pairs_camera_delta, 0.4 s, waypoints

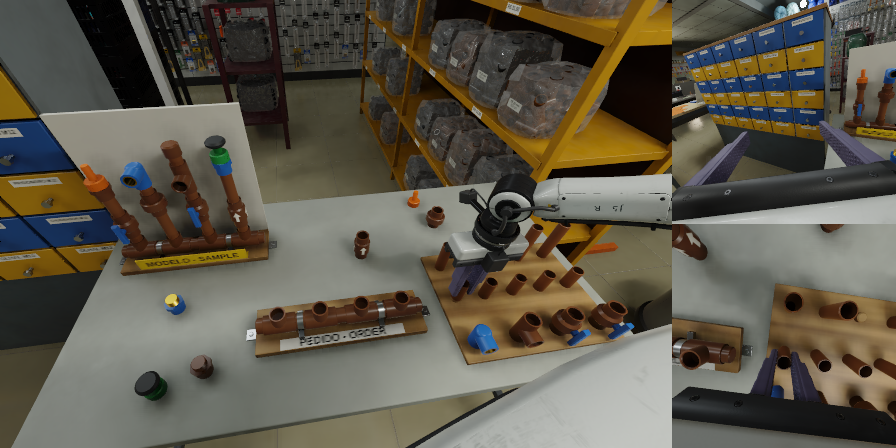R 276 141 637, 0 70 71, 99 -10 10, 24. L -584 230 284, -57 -41 71, 81 -41 41, 128. Base. Head -24 45. Camera 607, 0 -71 -71

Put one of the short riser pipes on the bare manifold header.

R: position x=-2 y=-17 z=-18 rotation rx=-0.1 ry=+0.1 rz=+0.0 grip=-23 | L: position x=+0 y=+0 z=+0 | base forward=+0 left=+0 turn_left=+0.0 | head pan=+0.1 tilt=-0.1
